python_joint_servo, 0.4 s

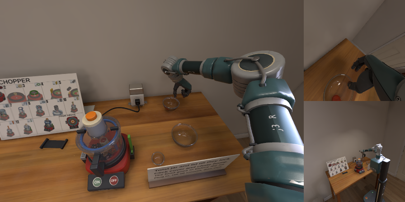R joints 106 28 -125 66 -94 87 -60, 661 -262 104, -1 10 -100, 9 -99 -10, 38, tips 15 20 125, 24 73 125, 6 73 126, -10 40 66, -21 39 59. Torso joints 687. Base. Camera 138 -16 555, 74 -11 -67, -15 -99 0
arm.servo_j([1.850, 0.493, -2.180, 1.155, -1.635, 1.515, -1.045])
arm.gripper.move(0.038)
arm.move_thumb(0.015, 0.020, 0.125)
arm.move_index(0.024, 0.073, 0.125)
arm.move_middle(0.006, 0.073, 0.126)
arm.move_ring(-0.010, 0.040, 0.066)
arm.move_little(-0.021, 0.039, 0.059)
torso.move(0.687)
base.move(0.000, 0.000, 0.000)

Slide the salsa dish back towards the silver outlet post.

arm.servo_j([1.798, 0.480, -2.185, 1.134, -1.652, 1.477, -1.026])
arm.move_index(0.024, 0.074, 0.125)
arm.move_middle(0.006, 0.074, 0.125)
